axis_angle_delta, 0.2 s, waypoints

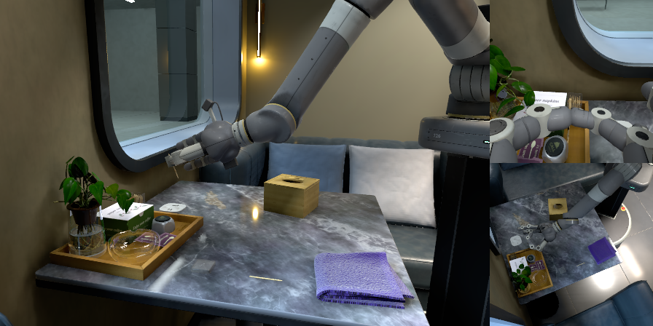R 740 -349 174, 67 -63 -38, -70 -71 -5, 0, tips 0 -11 157, 30 94 176, 0 6 160, -30 94 177. Camera 1035 456 354, -52 -83 -21, -85 53 1

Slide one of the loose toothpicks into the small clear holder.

position: 3.2 -4.3 -1.0; rotation: -0.64 -0.77 -0.01 7.0; thumb: 0.0 0.5 -0.3; index: 0.0 0.0 0.0; middle: 0.0 -0.9 -0.5; ring: 0.0 0.0 0.0
